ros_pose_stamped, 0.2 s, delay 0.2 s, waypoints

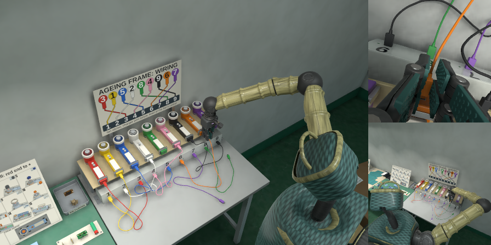R 770 -351 143, 3 -1 -100, 20 98 0, 12. Camera -10 711 1464, 49 -54 -68, -73 -69 2
pose: {position: {x: 0.7701, y: -0.3514, z: 0.1433}, orientation: {x: 0.103, y: 0.995, z: -0.004, w: 0.015}}
gripper: {position: 0.0119}

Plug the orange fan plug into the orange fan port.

pose: {position: {x: 0.7761, y: -0.3522, z: 0.1429}, orientation: {x: 0.102, y: 0.995, z: -0.004, w: 0.015}}
gripper: {position: 0.0005}
